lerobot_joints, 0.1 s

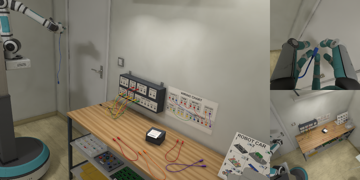R joints 32 -13 133 88 74 -10, 514 -1 1452, 70 69 -17, 63 -71 -31, 40, tips 0 -36 147, 35 -12 146, 21 30 147, 1 11 144, -8 -10 146. Torso joints 844. Base. Camera -557 -2087 1688, 68 65 -34, 71 -70 9
{"j1.pos": 32.3, "j2.pos": -13.1, "j3.pos": 133.0, "j4.pos": 87.8, "j5.pos": 73.7, "j6.pos": -10.1, "grip.pos": 25, "thumb_x.pos": 0.0, "thumb_y.pos": -36.3, "thumb_z.pos": 146.5, "index_x.pos": 34.9, "index_y.pos": -11.6, "index_z.pos": 146.5, "middle_x.pos": 21.3, "middle_y.pos": 29.8, "middle_z.pos": 146.5, "ring_x.pos": 1.2, "ring_y.pos": 10.9, "ring_z.pos": 144.0, "little_x.pos": -8.0, "little_y.pos": -9.8, "little_z.pos": 145.8, "t1.pos": 843.7, "forward.pos": 0.0, "left.pos": 0.0, "turn_left.pos": 0.0}

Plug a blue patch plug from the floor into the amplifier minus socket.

{"j1.pos": 32.4, "j2.pos": -13.0, "j3.pos": 132.9, "j4.pos": 87.8, "j5.pos": 73.9, "j6.pos": -10.1, "grip.pos": 16, "thumb_x.pos": 0.0, "thumb_y.pos": -36.4, "thumb_z.pos": 146.6, "index_x.pos": 34.4, "index_y.pos": -11.5, "index_z.pos": 146.4, "middle_x.pos": 21.3, "middle_y.pos": 29.9, "middle_z.pos": 146.5, "ring_x.pos": -2.2, "ring_y.pos": -0.4, "ring_z.pos": 139.8, "little_x.pos": -0.9, "little_y.pos": 1.8, "little_z.pos": 140.2, "t1.pos": 843.7, "forward.pos": 0.0, "left.pos": -6.0, "turn_left.pos": 0.0}
